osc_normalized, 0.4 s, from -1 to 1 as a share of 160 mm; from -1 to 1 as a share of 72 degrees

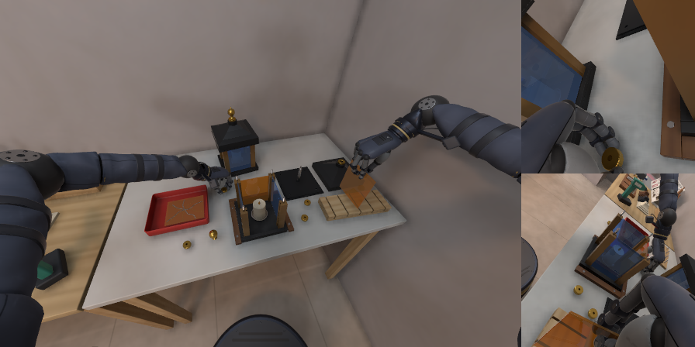R 527 -318 195, -1 4 -100, -17 99 4, 0, tips 15 37 124, 24 49 125, 6 52 125, -9 41 58, -21 41 53. L 614 156 15, 0 1 -100, -77 63 0, 18, tips 15 -31 124, 24 -63 125, 6 -64 125, -10 -43 55, -22 -42 51. Base. Head 0 45. Camera 131 0 588, 71 0 -70, 0 -100 0

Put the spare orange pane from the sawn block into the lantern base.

[-0.010, 0.031, 0.047, 0.000, 0.000, 0.014, 1.00, 0.000, 0.000, 0.000, 0.004, 0.007, 0.000, 0.000, 0.000, 0.000, -0.004, 0.013, -0.015, -0.001, 0.003, -0.006, 0.000, 0.000, 0.000, 0.000, 0.000, 0.000, 0.95, 0.000, 0.000, 0.000, 0.000, 0.000, 0.000, 0.000, 0.000, 0.000, 0.000, 0.000, 0.000, 0.000, 0.000, 0.000, 0.000, 0.000, 0.000, 0.000, 0.000]
